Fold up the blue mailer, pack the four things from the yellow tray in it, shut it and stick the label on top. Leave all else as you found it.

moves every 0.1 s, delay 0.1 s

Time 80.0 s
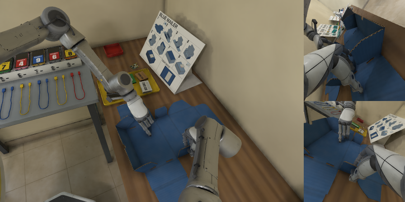C547 R532687355487599497466499594000t518539623i519562624m507547580r490544571e508611263 L486694392528595512451504587080t509511633i525386634m506443634r488440631e400594437

Rt500499499i501494499
Rt501504499i501498498m500500499
Rt501509498i501495496m500500497r500500498
Rt501511497i501494496m500500496r500500497
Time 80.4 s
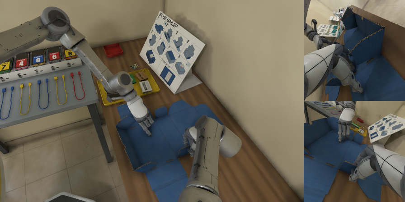C547 R532687355486599497466499594000t518539622i520557623m507547580r490544571e508611264 L486694392528595512451504587080t509511633i525386634m506443634r488440631e400594437

Rt501508498i501496498r500500497
Rt500506498m500500497r500500497
Rt500504498i500497498m500500497r500500497
Rt500504498m500500497r500500497
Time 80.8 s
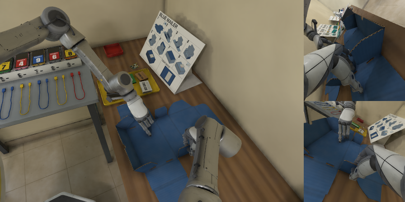C547 R532687355486599497466499594000t518542622i520557623m507547575r490544567e508611264 L486694392528595512451504587080t509511633i525386634m506443634r488440631e400594437

Rt500504498m500500497r500500497
hold
R499499500500500499500t500504499m500500497r500501497
R496496498500500498500
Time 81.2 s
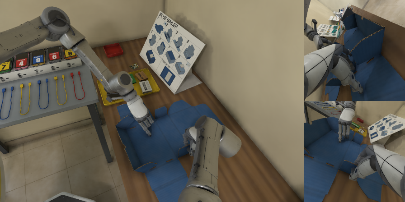C547 R532687355487599497466499594000t518542622i520557622m507547572r490544563e508611263 L486694392528595512451504587080t509511633i525386634m506444634r488440631e400594437

R493494497501500497500t500504499m500500497
R490493496502500496500t500505498m500501498r499501499
R488493495502500496500t500506498i501495498m500501498
R486492494502500495500t500507497i501494497r500502499
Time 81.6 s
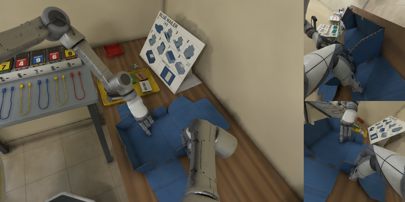C547 R529685353492600498466499594000t518542622i520557623m507548569r489545561e509608256 L486694392528595511452504587080t509511633i525386634m506444634r488440631e400594437

R484493494502500494500t500508497i501493496
R482495492502500492500t500509496i502491495r500501499
R481498491503500491500t500510496i502490495e502486481
R480500491504500489500t500511496i502489494e501487480
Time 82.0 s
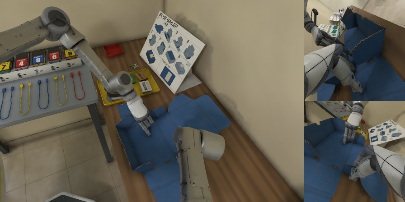C547 R523683350504600502467500594000t518543622i520557623m507548568r489547560e510602247 L486694392528595511452504588080t509511633i526386634m506444634r488440631e400594437

R478504491504500488500t500511496e499497479 Li498503501m501495502
R477507491504500489500t500511496i502489494e497509479 Lm502492503
R478511491504499490500t500511496e495519479 Li497503501m503489504
R481514492504499491500t500511496e493527481 Lm503488505
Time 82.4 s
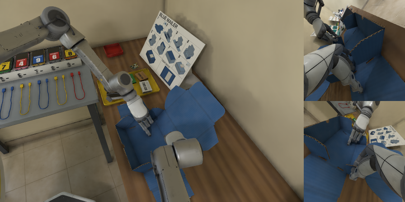C547 R516684347521598507466500594000t518543622i520557623m507548568r489547560e509604238 L486695392528595512452503588080t509510633i524385634m507443634r488440631e401594437

R484515493503500492500t500511496e492530484 Li499505502m502487506
R488515494502500495500t500511496e493525489 Li500507502m500488505
R492513496501500497500t500511496e495517493
R496510498t500511496
